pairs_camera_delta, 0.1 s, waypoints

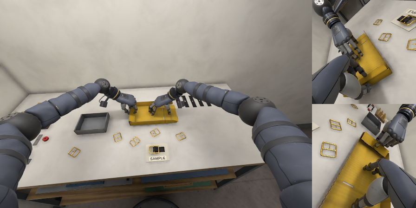R 30 56 738, 0 69 73, -100 0 0, 92, tips 14 -4 125, 22 98 127, 4 108 124, -13 102 122, -28 101 104. L -144 50 714, 5 70 72, -100 9 -2, 9, tips 15 -30 124, 16 -63 125, 7 -44 64, -10 -42 57, -22 -41 52. Base. Head 0 46. Camera 581, 0 -70 -72

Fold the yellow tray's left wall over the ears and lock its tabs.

R: position x=+5 y=+21 z=+20 rotation rx=-0.9 ry=+1.4 rz=-1.2 grip=-16 thumb thumb_x=+1 thumb_y=+14 thumb_z=+2 index index_x=-2 index_y=-7 index_z=+1 middle middle_x=-1 middle_y=-8 middle_z=+2 ring ring_x=+0 ring_y=+0 ring_z=+0 little little_x=+0 little_y=-1 little_z=+0 | L: position x=+0 y=+2 z=+1 rotation rx=+0.0 ry=+0.1 rz=+0.0 grip=-2 thumb thumb_x=+1 thumb_y=-2 thumb_z=-1 index index_x=+0 index_y=+1 index_z=-1 middle middle_x=+0 middle_y=+0 middle_z=+3 ring ring_x=+0 ring_y=+0 ring_z=+2 little little_x=+1 little_y=+0 little_z=+2 | base forward=+0 left=+0 turn_left=+0.0 | head pan=+0.0 tilt=-0.3
